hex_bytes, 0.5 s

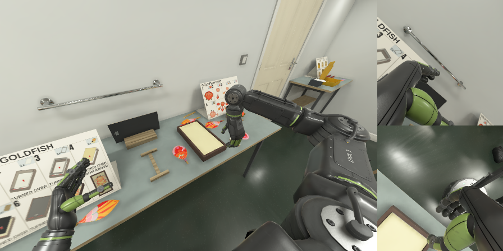R 187 410 451, -28 87 40, 55 49 -68, 43, tips 15 18 124, 21 76 125, 4 76 125, -12 76 121, -27 79 109. L -284 348 218, 55 -10 83, 81 29 -51, 96, tips 15 12 123, 21 -106 124, 4 -106 125, -13 -107 122, -28 -104 102. Base. Camera 603, 0 60 80, 100 0 0

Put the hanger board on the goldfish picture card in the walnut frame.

7F27FB7FD8018047FE8D48008008008008008008008008008008008008008008007FD7F97F3800800800000800800800800800800800800800800800800800800800B0D5AC7E5
